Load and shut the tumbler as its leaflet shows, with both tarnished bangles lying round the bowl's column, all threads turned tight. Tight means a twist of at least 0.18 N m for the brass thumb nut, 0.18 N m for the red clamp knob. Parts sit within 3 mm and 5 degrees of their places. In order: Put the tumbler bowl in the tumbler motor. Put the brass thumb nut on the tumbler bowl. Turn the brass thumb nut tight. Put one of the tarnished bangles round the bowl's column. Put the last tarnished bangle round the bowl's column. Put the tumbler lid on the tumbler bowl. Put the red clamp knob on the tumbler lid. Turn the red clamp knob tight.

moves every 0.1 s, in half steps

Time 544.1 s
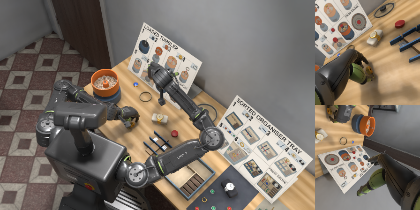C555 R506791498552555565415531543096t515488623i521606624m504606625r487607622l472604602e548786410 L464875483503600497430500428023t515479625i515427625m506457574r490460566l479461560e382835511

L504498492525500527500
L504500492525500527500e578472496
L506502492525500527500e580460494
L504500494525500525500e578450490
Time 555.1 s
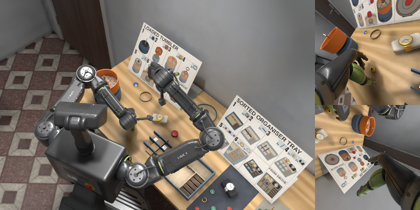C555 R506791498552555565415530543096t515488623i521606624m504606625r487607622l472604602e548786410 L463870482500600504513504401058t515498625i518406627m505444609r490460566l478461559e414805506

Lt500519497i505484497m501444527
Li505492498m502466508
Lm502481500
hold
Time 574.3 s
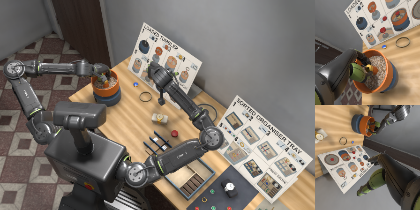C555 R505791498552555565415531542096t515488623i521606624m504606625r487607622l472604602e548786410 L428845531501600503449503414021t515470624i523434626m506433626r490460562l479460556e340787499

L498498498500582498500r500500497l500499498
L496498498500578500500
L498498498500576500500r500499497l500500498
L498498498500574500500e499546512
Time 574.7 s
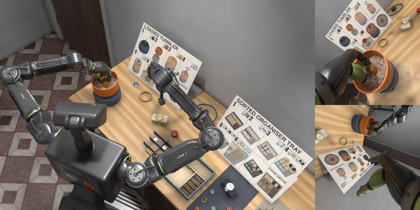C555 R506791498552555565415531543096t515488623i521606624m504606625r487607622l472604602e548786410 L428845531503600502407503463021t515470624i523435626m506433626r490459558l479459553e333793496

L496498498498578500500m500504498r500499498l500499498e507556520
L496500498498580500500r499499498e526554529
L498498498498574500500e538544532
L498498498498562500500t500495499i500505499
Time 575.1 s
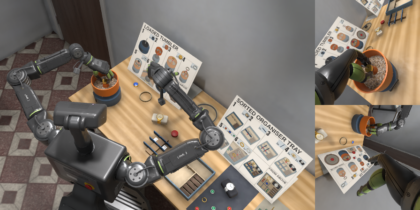C555 R506791498552555565415531542096t515488623i521606624m504606625r487607622l472604602e548786410 L428845532504600499402504517021t515470624i523434626m506433625r490458556l478458551e338804501

L498498496500526500500t500498499i500502499m500502499
L500498496500480500500t500501500i500499500m500499500r501500501
L498498496500444500500t500502500i500497500m500497500e467488478
L500496496500424500500t501504500i500495500m500496500
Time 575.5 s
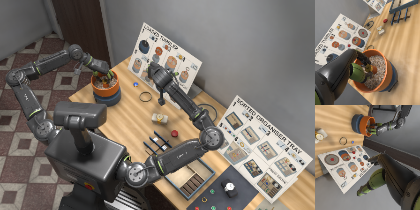C555 R505791498552555565415531543096t515488623i521606624m504606625r487607622l472604602e548786410 L428845531503600499400503498026t515471624i524432626m506430625r491458557l478458551e336804501

L502496496502416500500
L504496498502418498500i499498500e483482485
L504496498500420498500i500499500m500501500r500501501l500501501
L504496498500418498500t500501500r500502503l500502504
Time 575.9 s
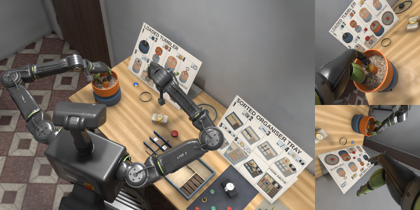C555 R505791498552555565415531543096t515488623i521606624m504606625r487607622l472604602e548786410 L428845531503600502419503441031t515474624i523429626m506428625r491459558l478459552e333800497

L504498496500414500500t500502501r499501506l500501504e529468515
L504498498500410500500i500501500m500501500l500501503
L506496498500404500500r500500503l500500503
L506498498500396500500r500500502l500500502e592456537
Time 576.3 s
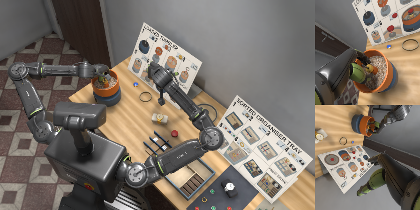C555 R505791498552555565415531543096t515488623i521606624m504606625r487607622l472604602e548786411 L428845531501600503475504403032t515476625i524430626m506430625r490460563l478460557e342794502

L504498500500390500500r500500502
L502498500498388502500r500500502l501500501
L502502498498390502500r500500502e617462518
L502500498498392502500t500494500i500505500m500505500l501501502e616438498
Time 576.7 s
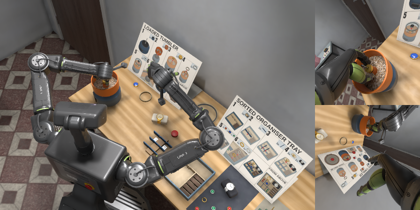C555 R506791498552555565415531543096t515488623i521606624m504606625r487607622l472604602e548786410 L429845532498600503553504415031t515476625i524430626m506430625r490460566l479460558e365786508

L500496498498410502500i500506500e595436485
L500496496500436502500t500494500i500506500m500505500e565460487
L500496496500482500500t500498499i500501499m500501499
L498498496500530500500t500495498i499503498m500503498r500499498l500500499
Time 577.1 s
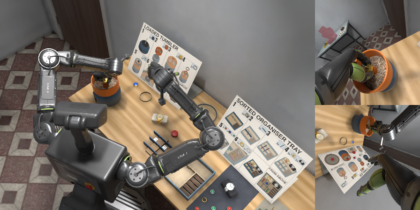C555 R506791498552555565415531543096t515488623i521606624m504606625r487607622l472604602e548786410 L429845532496600503577504436023t515471624i524434626m506432626r490460566l479461559e378777506

L498498496500572500500t500493498i499505498m500505498r500500497l500500497
L498496496500596500500m500504499r500500497
L498494496500608500500r500500497l501500497
L498494496500610500500r500500497
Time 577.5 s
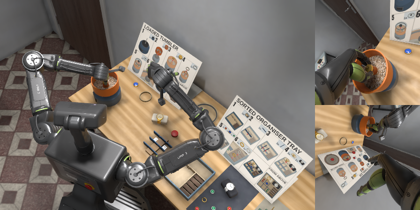C555 R506791498552555565415531542096t515488623i521606624m504606625r487607622l472604602e548786410 L428845532498600503526503404021t516470624i524434625m506433625r490460563l479461556e362779504

L498494496502610500500r500500497l501499498
L498494496502608500500r500500497l500500498e392544470
L498494498502598498500
L498494498500588498500r500499497l500500498
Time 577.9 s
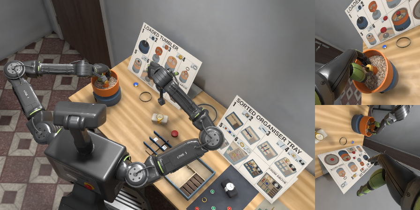C555 R505791498552555565415531542096t515488623i521606624m504606625r487607622l472604602e548786410 L428845531501600503444503417021t516470624i524434625m506433625r491460559l479461554e340788499

L498496498500582500500
L498496498500578500500
L498496498500576498500r499499499l500499499
L498496498500576498500
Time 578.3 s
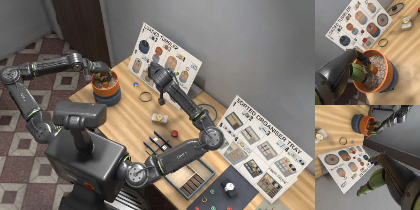C555 R506791498552555565415531543096t515488623i521606624m504606625r487607622l472604602e548786410 L428845531503600502408503462021t515470624i524434625m506433625r490459557l479460552e333794496

L498496498498578498500e511540517
L498496498498580500500r500499499l500499499e526554529
L498496498498574500500
L498496496500564500500t500495498i499504499
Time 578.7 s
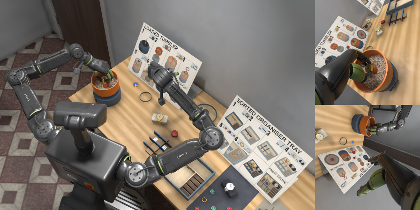C555 R506791498552555565415531543096t515488623i521606624m504606625r487607622l472604602e548786410 L428845532503600499401504516021t515469624i524434625m506433626r490458556l478458551e337803501

L500496496500530498500t500498499i500502499m500502499
L500496496500484500500t501500500i500499500m500499500r500501501l500501501
L498496494500448500500t501502500i500497500m500497500
L500496496500428500500t501504500i500496500m500496500e465480474
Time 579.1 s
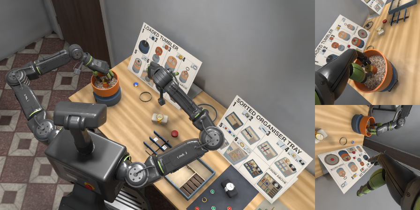C555 R505791498552555565415531542096t515488623i521606624m504606625r487607622l472604602e548786410 L428845531504600499400504507024t515471624i524433625m506431626r490459557l478459552e337803501

L502496498500420500500
L502496498502418500500t500502500i500498500
L504498496500418498500t500502500i500500501m500501500r500500501l501500501
L504496496500418498500r500500503l501502503
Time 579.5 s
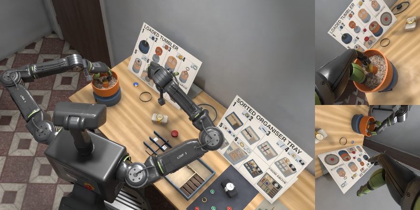C555 R505791498552555565415531543096t515488623i521606624m504606625r487607622l472604602e548786410 L428845531503600501418503443030t515475624i524430626m506429625r490459558l478459553e332799497

L504496498500416500500t500502501r500501503l501501505e529468513
L504496498500412500500r500501506
L506496498500404500500l500500503
L506498498500396500500r500500504e592456537
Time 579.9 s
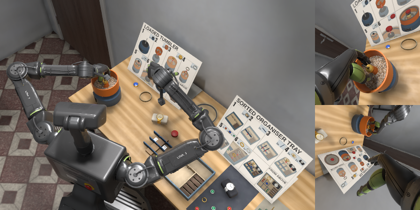C555 R505791498552555565415531543096t515488623i521606624m504606625r487607622l472604602e548786411 L428845531501600503472503404031t515476625i524430626m506429625r490460564l479461558e341793501

L504500500500392500500l500500502
L502498500500390500500r500500502e616466530
L502500498498390502500e615470522
L502500498498390502500e616454506
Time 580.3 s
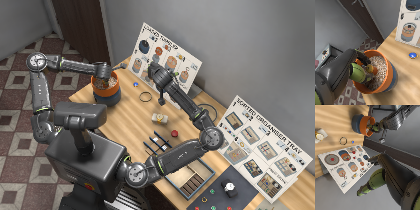C555 R506791498552555565415531543096t515488623i521606624m504606625r487607622l472604602e548786411 L429845532498600503549504413031t515476625i524430626m506429625r490460566l478461559e364785508

L500500498498404502500e598454495
L500498498498428502500e571462488
L498498498498458502500
L498496498500482500500
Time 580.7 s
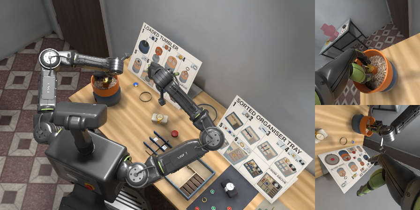C555 R506791498552555565415531543096t515488623i521606624m504606625r487607622l472604602e548786410 L429844532496600502583505444031t515476625i524430626m506429625r490460566l478461559e379777506

hold
hold
L500502498t500496500i500505500m500503500
L502502498500504500500t500494500i500507500m500505500
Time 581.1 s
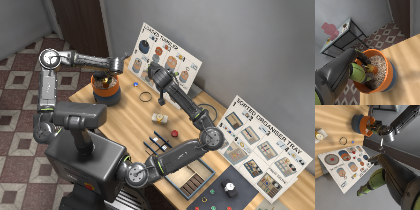C555 R506791498552555565415531543096t515488623i521606624m504606625r487607622l472604602e548786410 L429845532496600502583504444030t515475625i524431626m506430626r490460566l478461559e380778506

L502500498500522500500t500494500i500507500m500505500e488492497
L500498496500546500500t500495500i500502499
L500498496500576498500t500497499i499505498m500502499r500500499
L500498496500600500500t500493497i499507498m500504498r500500497l500500498e411502491
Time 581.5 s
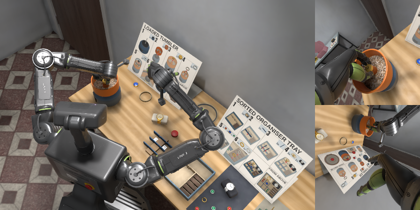C555 R506791498552555565415531542096t515488623i521606624m504606625r487607622l472604602e548786410 L429845532498600503553504415022t515470625i524434626m506433626r490460566l478461559e373777505

L500496496502610500500t500493497l501500497
L500496496502610500500r500500497
L498494496500608500500r500500497l501499498e384538474
L498494496500606500500t501494499i499505499m500503499r500500497l500500498
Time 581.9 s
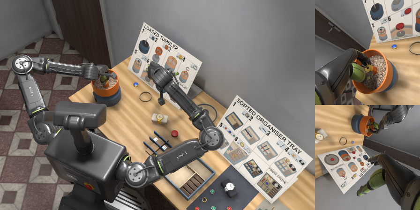C555 R505791498552555565415531542096t515488623i521606624m504606625r487607622l472604602e548786410 L428846532500600503475503403021t515470624i524435626m506434625r490460562l479460556e349782502

L498494496502598498500t501495499r500500497l500500498e412544471
L498494496502588498500t501494499l500500498
L498496496500580500500t501493498i499506498r500499498l500499498
L498496498500578500500r500499498l500499498
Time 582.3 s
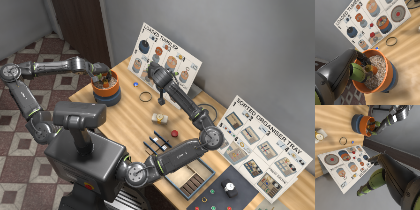C555 R505791498552555565415531542096t515488623i521606624m504606625r487607622l472604602e548786410 L428846531502600502421503438021t515470624i524435626m506433625r490460559l479460553e335790496

L498496498500576500500l500499498
L500496498500576500500r499499498e499540510
L500496498500578500500m500504498l500499499e509552520
L498498498500580500500e523552527
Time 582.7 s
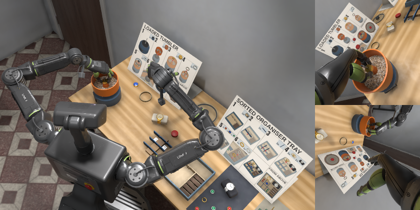C555 R505791498552555565415531543096t515488623i521606624m504606625r487607622l472604602e548786410 L428845532503600500400503491021t515470624i524435626m506434625r490459557l478458551e334799498

L498498496500574500500t501494499i499505499m500503499r500498499
L498496496500562498500r500499500
L500496496500526500500t500497500i500502500m500501500
L500496494500480500500t500501500i500499500m500500499r500501500
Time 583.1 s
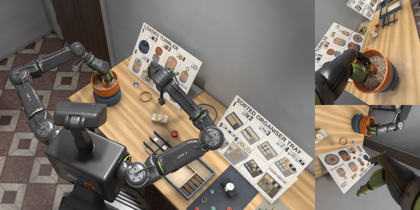C555 R506791498552555565415531542096t515488623i521606624m504606625r487607622l472604602e548786410 L428845532504600498402504521022t515471624i524435626m506433625r490458557l478458551e340803503

L500496494500444500500t500502500i500497500m500497500r500501500
L500496496500426500500t501504500i500495500m500496500
L502496498502420500500e473478477
L504498498502420500500
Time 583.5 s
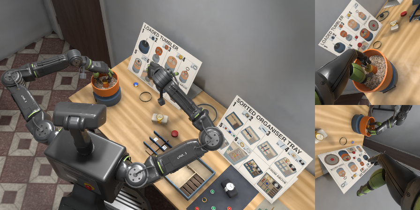C555 R505790498552555565415531543096t515488623i521606624m504606625r487607622l472604602e548786410 L428845531503600500403503475029t515474624i524431626m506429625r490459557l478458551e333801498

L504498496500422500500i500498500m500501500r500501502l500501501
L504498496500422500500t500501500r500500504l500502503
L504496498500418498500i499500499r500501503l501503504e525468511
L504496498500416498500t500502500m501500500r500500506l501501505
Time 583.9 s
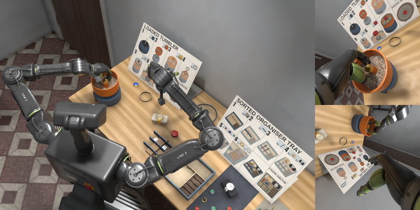C555 R505791498552555565415531543096t515488623i521606624m504606625r487607622l472604602e548786411 L428845531503600503439504421031t515476624i524430625m506430625r490460560l478461555e335796498

L504496498500410500500
L504498498498398500500t500501500r500500504l500500503e590458535
L504500498498390500500r500500502
L504500500500390502500l500500502
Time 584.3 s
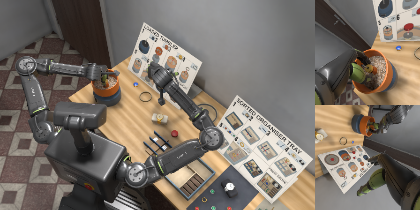C555 R506791498552555565415531543096t515488623i521606624m504606625r487607622l472604602e548786411 L429845532500600503509503401032t515477624i523430625m507430625r490460565l478461558e352788505

L504500498500390502500r500500501e617472524
L502500498498390502500t500499500m500501500e616454506
L500498498498404502500t500495500i500504500m500505500e598452493
L500496498498426502500e573462488
